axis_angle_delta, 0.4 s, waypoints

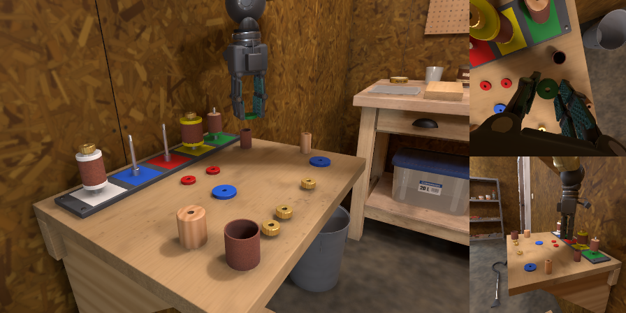R 739 -502 997, -1 0 -100, -87 -49 0, 37. Base. Camera 631 208 1165, 19 -91 -37, -98 -19 -4

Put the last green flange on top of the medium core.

position: 7.9 -6.1 1.6; rotation: -0.12 -0.14 0.98 4.4; gripper: 2.7
base: 0.0 0.0 0.0
